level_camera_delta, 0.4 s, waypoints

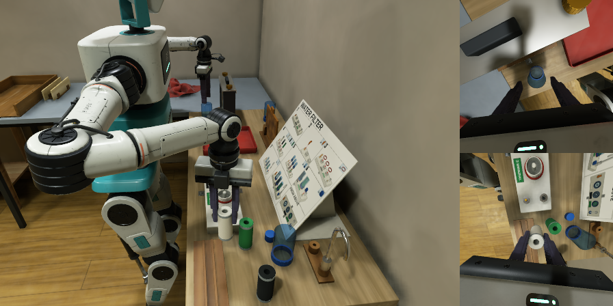R -10 525 548, 1 100 -1, 99 -1 -15, 37. L -116 517 1374, 0 100 0, -15 0 -99, 76. Base. Camera 648, 0 52 85, 100 0 0

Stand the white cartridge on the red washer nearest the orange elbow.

R486479661501500501494 L500500500 B500500500
